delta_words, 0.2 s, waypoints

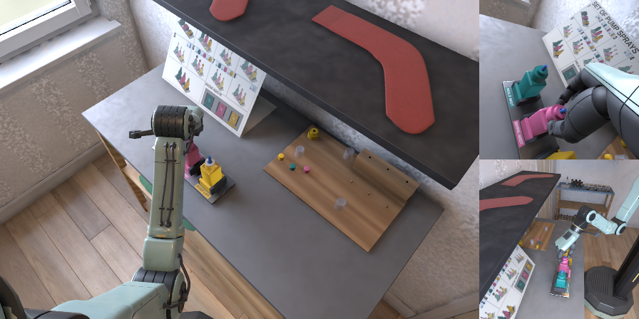R -160 754 561, -1 100 0, 4 0 100, 15, tips 19 32 149, 20 80 150, 8 53 77, -13 50 68. Base. Camera 888, -1 83 55, 100 1 0

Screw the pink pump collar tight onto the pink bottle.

R right 0 cw 18 tipright 1 close 15t502515496i502486496m500500499r500500499 B500500500
